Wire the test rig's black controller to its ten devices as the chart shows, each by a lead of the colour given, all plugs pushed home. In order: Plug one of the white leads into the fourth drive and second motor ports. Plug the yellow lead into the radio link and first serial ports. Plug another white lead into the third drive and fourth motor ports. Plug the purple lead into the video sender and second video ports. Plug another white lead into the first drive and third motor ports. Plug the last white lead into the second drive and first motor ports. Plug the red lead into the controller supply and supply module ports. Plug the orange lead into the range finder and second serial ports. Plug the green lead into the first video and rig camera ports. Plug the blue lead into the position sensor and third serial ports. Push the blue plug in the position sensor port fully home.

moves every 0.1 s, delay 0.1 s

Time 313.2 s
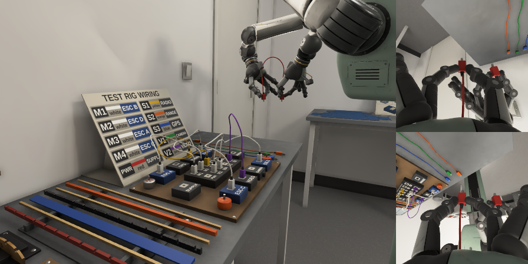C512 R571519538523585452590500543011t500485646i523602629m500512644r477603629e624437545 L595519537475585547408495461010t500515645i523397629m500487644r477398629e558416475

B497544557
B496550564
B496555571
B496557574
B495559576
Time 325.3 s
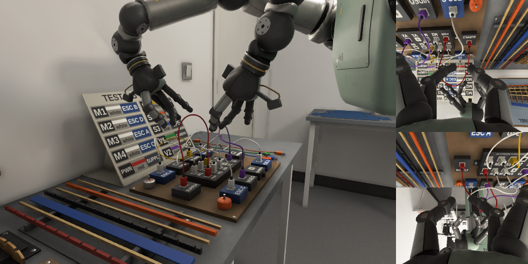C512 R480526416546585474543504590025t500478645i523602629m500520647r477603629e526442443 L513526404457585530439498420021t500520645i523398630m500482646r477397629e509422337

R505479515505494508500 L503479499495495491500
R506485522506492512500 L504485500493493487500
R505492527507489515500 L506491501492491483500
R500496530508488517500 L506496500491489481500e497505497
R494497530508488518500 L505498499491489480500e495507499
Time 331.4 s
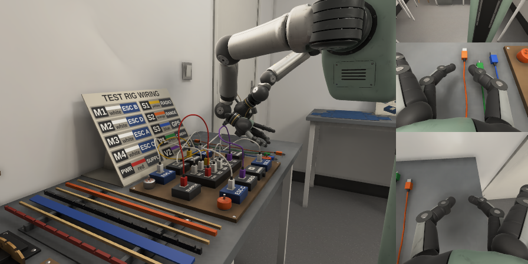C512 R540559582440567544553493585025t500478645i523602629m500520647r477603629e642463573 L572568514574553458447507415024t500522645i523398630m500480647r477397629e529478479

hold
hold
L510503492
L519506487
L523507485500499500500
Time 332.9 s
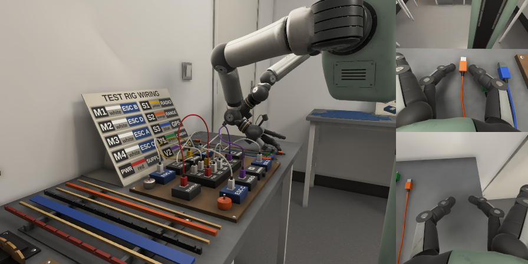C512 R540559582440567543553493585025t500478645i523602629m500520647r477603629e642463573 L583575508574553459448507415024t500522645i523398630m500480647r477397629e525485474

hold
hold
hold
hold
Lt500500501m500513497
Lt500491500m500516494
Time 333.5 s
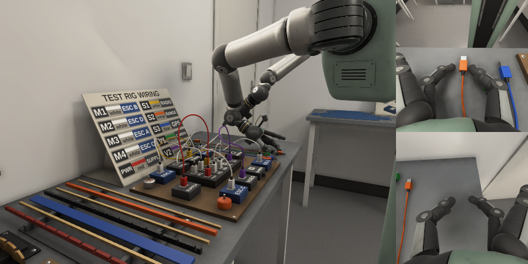C512 R540559582440567543553493585025t500478645i523602629m500520647r477603629e642463573 L583575508574553459448507415023t500521645i523398630m500480646r477397629e526485475

Lt500479495m500516494
Lm500515492
hold
Lt500486495m500518492
Lm500518491
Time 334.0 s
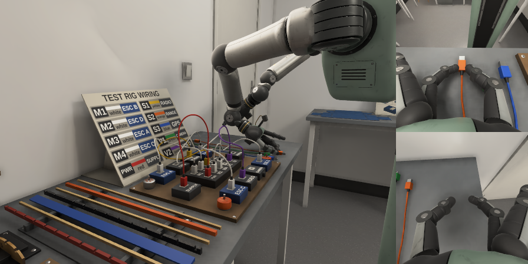C512 R540559582440567543553493585025t500478645i523602629m500520647r477603629e642463573 L583575508574553459448507415010t500515645i523398630m500487644r477397629e526485475

hold
hold
L499495497501500500500
L497490496502500502500
L492484492504499505500
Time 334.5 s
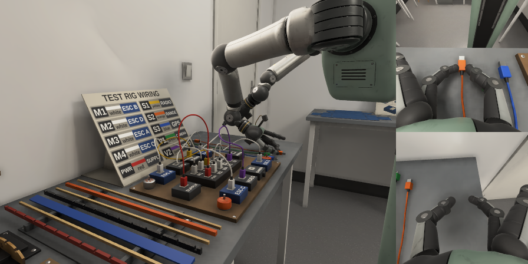C512 R540559582440567543553493585025t500478645i523602629m500520647r477603629e642463573 L583575508574553459448507415010t500515646i523398630m500487644r477397629e525485474

R499499497 L487479487506499509500e474475476
R494501495 L480476482509499514500
R487504492501500501500 L478475480511498518500
R478508486502500503500 L478478480513498520500
R470511480502500504500 L480481481513498522500
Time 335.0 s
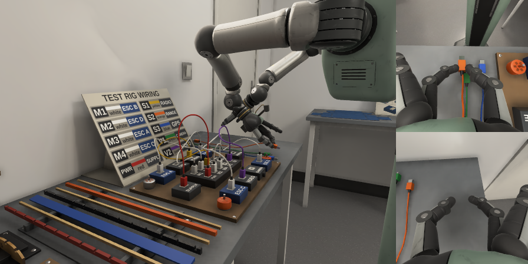C512 R538560581439566544553492585025t500478645i523602629m500520647r477603629e639464572 L574564501561573469448508415010t500515646i523398630m500487644r477397629e510471459

R466512473502499504500 L484486485513498523500
R466511466503499505500 L489491489513499523500e496474487
R472507460503499505500 L496498494513499522500e503479500
R478503456503499505500 L501503498513498522500
R485501459503500505500 L504507501513498522500
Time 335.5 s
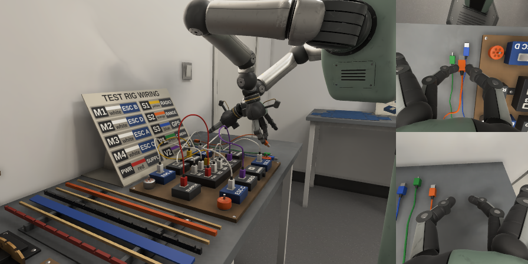C512 R520566565434559546552493585025t500478645i523602629m500520647r477603629e622474564 L565559495526596493448508415010t500515646i523398630m500487644r477397629e504457448

R492503464502500504500 L506509504513499521500
R497504474502500503500 L508510506511499518500
R499505484501500502500 L508510505508499514500
R500504493 L505506503505499508500
R501501497 L502501501502500503500
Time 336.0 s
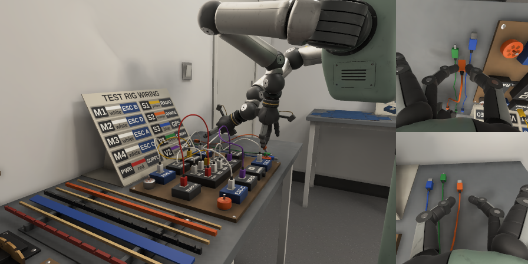C512 R515568549430553548552493585025t500478645i523602629m500520647r477603629e613480558 L567564498492599514448508415010t500515646i523398630m500487644r477397629e515455464

hold
hold
hold
hold
hold
hold
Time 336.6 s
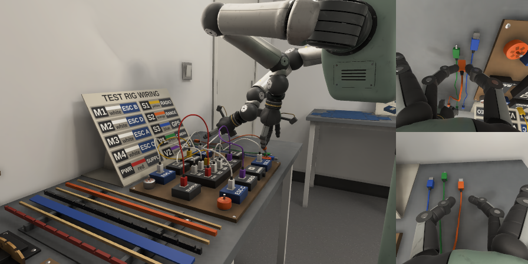C512 R515568548430553548552493585025t500478645i523602629m500520647r477603629e613480557 L568564498489598516447508415010t500515646i523398630m500487644r477397629e517456466

hold
R500499500
hold
R501499500
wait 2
R491502505
R481506511
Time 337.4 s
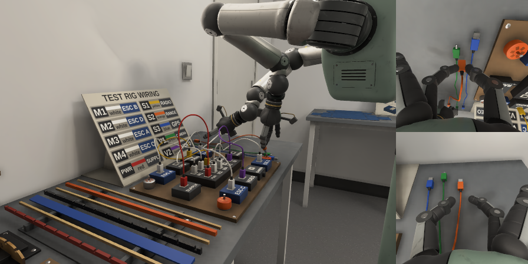C512 R513568550430553548552493585025t500478645i523602629m500520647r477603629e612480557 L568564498489598516447508415010t500515646i523398630m500487644r477397629e517456466

R478508514
R479508513
R486509509500500501500
R494510503
R500508501
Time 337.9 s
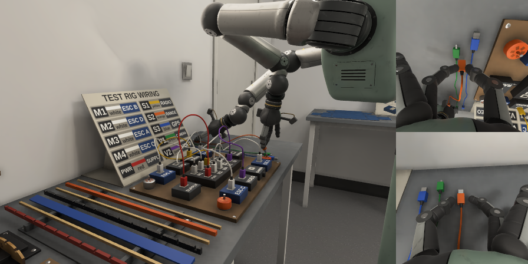C512 R504573556430553548553493585025t500478645i523602629m500520647r477603629e608483553 L567564498489598516447508415010t500515646i523398630m500487644r477397629e517456466

R500504500
R501502499
hold
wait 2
Rr500500499
Rt500500501
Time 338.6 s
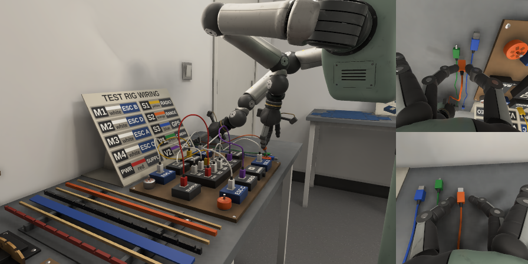C512 R504575556430552548553493585025t500478645i523602629m500520647r477603629e607485552 L568564498489598516447508415010t500515646i523398630m500487644r477397629e517456466

Rr500499500
Rr500501499
Rt500509500m500491500r500499501
Rt500525491m500484494
Rt500524490m500484494
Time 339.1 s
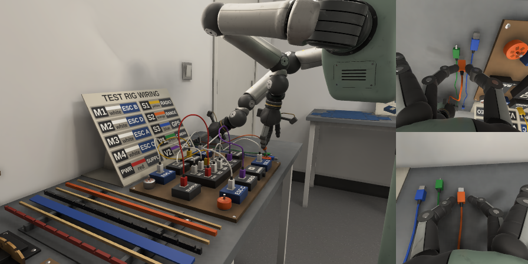C512 R504575555429552548552493585017t500482645i523602629m500516647r477603628e607485552 L568564498489598516447508415010t500515646i523398630m500487644r477397629e517456466

R501500500m500484493r499498502
Rt500513493m500482493r498498502
Rt500511495r498499501
Rm501481492r498500500
Rm502481492r498501499
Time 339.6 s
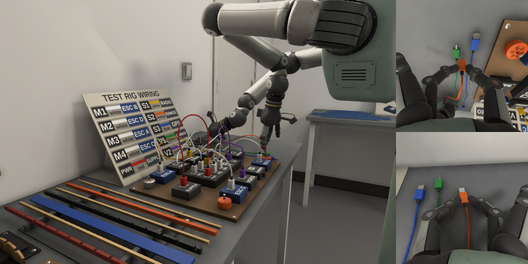C512 R504575556430553548553493585010t500491642i523602629m500518647r477603629e607485551 L568564498489598516447508415010t500515646i523398630m500487644r477397629e517456466

Rm502481492r498501499
hold
hold
R502495500499501499500 L501498500
R503491501498501496500 L500497500
R504486503495501492500 L500495500
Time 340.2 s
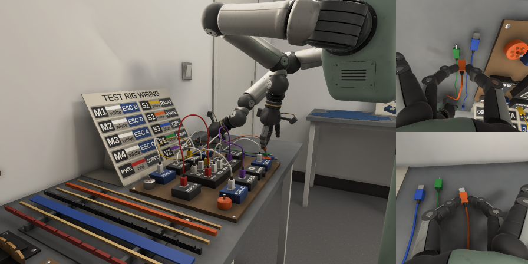C512 R504575556430553548553493585010t500490643i523602629m500518647r477603628e607484552 L568564498489598516447508415010t500515646i523398630m500487644r477397629e517456466

R506483504493501488500 L500494500500501501500
R507481507490501483500 L502491499501504504500
R509481509487502479500 L505487498502506507500
R514480511487503479500 L509481501503509510500e527474520
R520480510488505480500 L512474506504511512500e539459523
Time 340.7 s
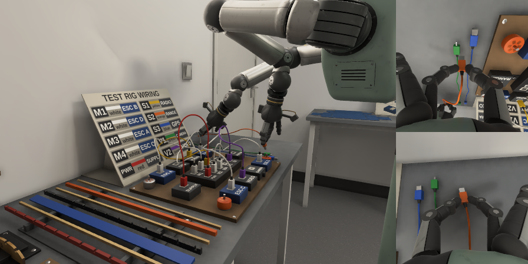C512 R508567559448576539553493585010t500490643i523602629m500518647r477604628e609478554 L568560498485597518443506418010t500515646i523398630m500487644r477397629e520452469

R528477510489507483500 L514468515504511512500e544457519
R535476510490509485500 L515465523504509510500e544455510
R541475511492512488500 L514463530504508508500e537460502
R544475510492513490500 L513463532503507507500
R546475509492514490500e515471510 L512464534503506506500
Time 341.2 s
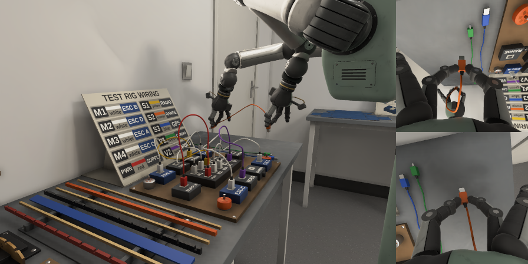C512 R524556564477594527563493577010t500490643i523602629m500518647r477604628e610468556 L575543508471591529428500431010t500515646i523398630m500487644r477397629e543429476

R546474508491515490500e515462507 L511464535504505505500
R546473507490516490500e516462505 L510465533503504505500
R547473505489517490500e517464504 L510467532503504504500e517485497
R545473504487519491500e518467503 L509473527503504503500e521480494
R544474503485521491500e519470502 L507479521502503503500e520482494
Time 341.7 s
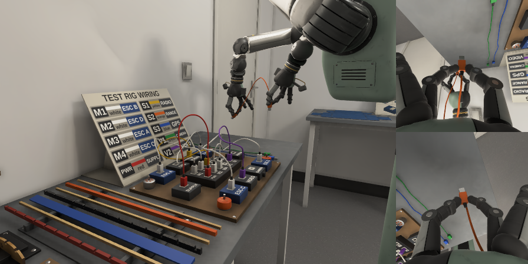C512 R550542567499599512581494558010t500490643i523602629m500518647r477604628e620450561 L581524527466586537422496437010t500515646i523398630m500487644r477397629e553419475

R543474501484522491500e520473502 L504487511e510492497
R541474500483522492500e523476502 Le501499499
R540475499481523494500e528482506 L499499499501500500500
R539476497480523495500e533487509
R538477496481522496500e537495512
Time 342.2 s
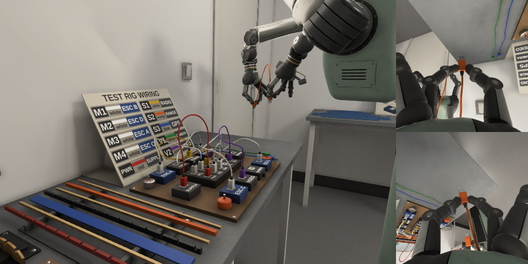C512 R575527567510596475598495518010t500490643i523602629m500518647r477604628e639434565 L583518533464585539421495439010t500515646i523398630m500487644r477397629e559414473

R535478495482521498500e540502514
R529482494484518499500e536504511
R522486495488514499500e528502506
R512492496493508499500e514500502
hold
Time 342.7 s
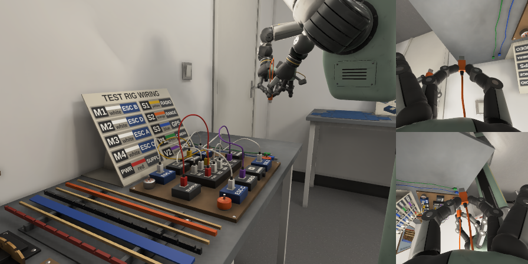C512 R589518565500586449599493488010t500490643i523602629m500518647r477604628e657435569 L583518533464585539421495439010t500515646i523398630m500487644r477397629e559414473

R500499498
hold
hold
hold
hold
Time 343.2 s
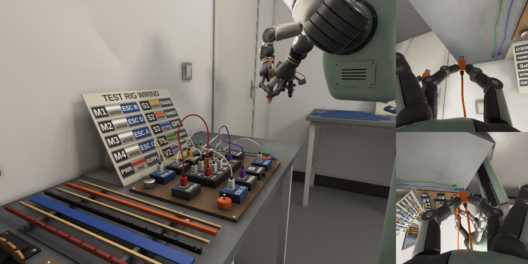C512 R590517564499585447599492486010t500490643i523602629m500518647r477604628e658435569 L583518533464585539421495439010t500515646i523398630m500487644r477397629e558414473

hold
hold
hold
hold
R500500497 L499499498
hold
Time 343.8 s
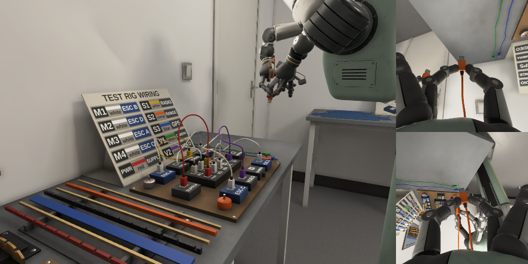C512 R590517564499585447599493487010t500490643i523602629m500518647r477604628e658435569 L583518533464585539421495439010t500515646i523398630m500487644r477397629e558414473

hold
hold
B500502504
B500507516
B499515532
B499523547
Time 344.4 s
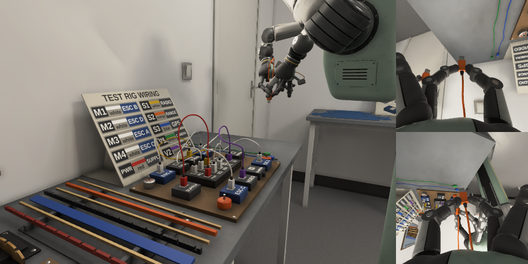C512 R585518562500584446599493490010t500490643i523602629m500518647r477604628e649435568 L579518530463585538423494437010t500515646i523398630m500487644r477397629e554414466

R496498495 B499528558
B498531565
B497532567
B498531565
B498526556
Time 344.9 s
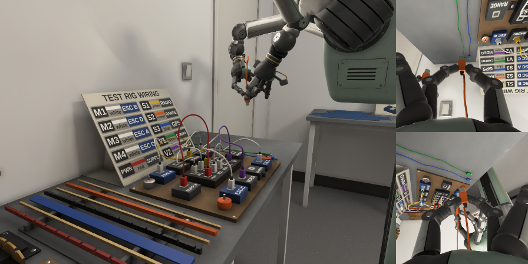C512 R550518537512585448599492510010t500490643i523602629m500518647r477604628e615435558 L550518505456585530437495422010t500515646i523398630m500487644r477397629e542414440

B499520544
B499513529
B500506513
hold
hold
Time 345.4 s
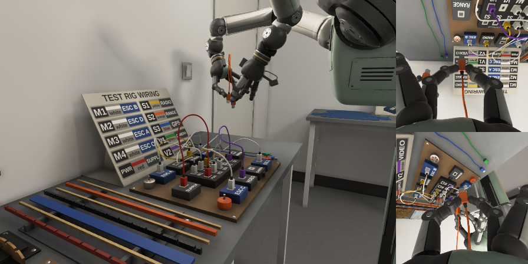C512 R531517516519585450597492524010t500490643i523602629m500518647r477604628e592435547 L535518484452585524449495414010t500515646i523398630m500487644r477397629e536414420

hold
hold
hold
hold
hold
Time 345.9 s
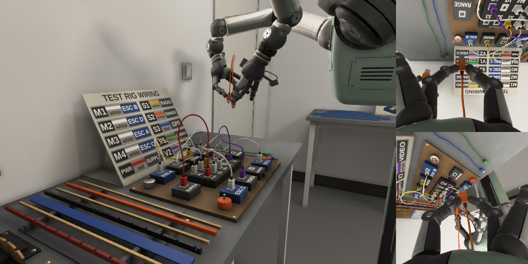C512 R531517517519585450597492524010t500490643i523602629m500518647r477604628e592435547 L536518485452585523449495414010t500515646i523398630m500487644r477397629e536414420

hold
hold
hold
hold
L500499498
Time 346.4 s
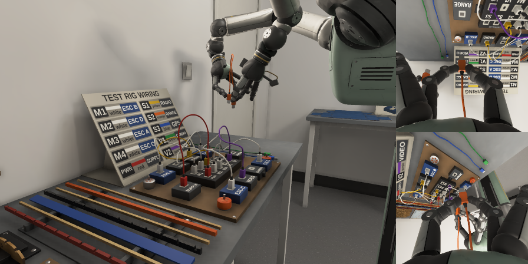C512 R532517517519585450597493524010t500490643i523602629m500518647r477604628e592435547 L536518485452585523449495414010t500515646i523398630m500487644r477397629e536414420

hold
R501499498 L501501498
L502506497
R501499497 L503513496
L503522496
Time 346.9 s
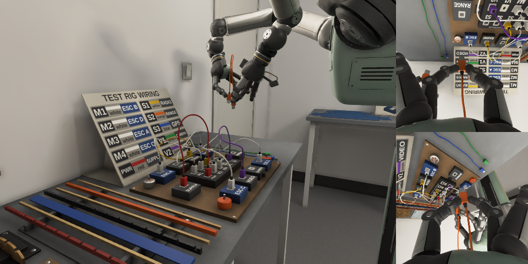C512 R532517517519585450597493524010t500490643i523602629m500518647r477604628e592435547 L536520485452585523449495414010t500515646i523398630m500487644r477397629e535416422

R501498497 L502531496
L502538497
L501541498500501501500e493533521
L501542499e490538520
L501540499500500500500e491537516
